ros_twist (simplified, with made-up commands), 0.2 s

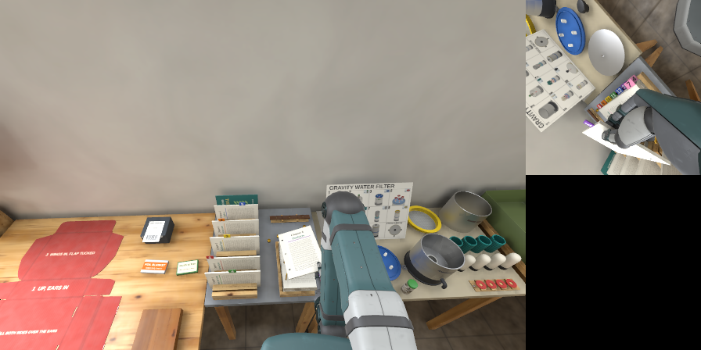R 427 34 182, 97 21 14, 16 -10 -98, 2, tips 15 36 124, 21 52 125, 5 55 125. Base. Camera 21 186 1028, 71 11 -70, 15 -99 0

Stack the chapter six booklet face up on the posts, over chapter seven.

twist: {linear: {x: 0.016, y: -0.013, z: -0.008}, angular: {x: 0.00, y: 0.08, z: -0.05}}
gripper: {position: 0.000}
thumb: {thumb_x: 0.000, thumb_y: 0.000, thumb_z: 0.000}
index: {index_x: 0.000, index_y: 0.000, index_z: 0.000}
middle: {middle_x: 0.000, middle_y: 0.000, middle_z: 0.000}
cmd_vel: {linear: {x: 0.000, y: 0.000}, angular: {z: 0.00}}
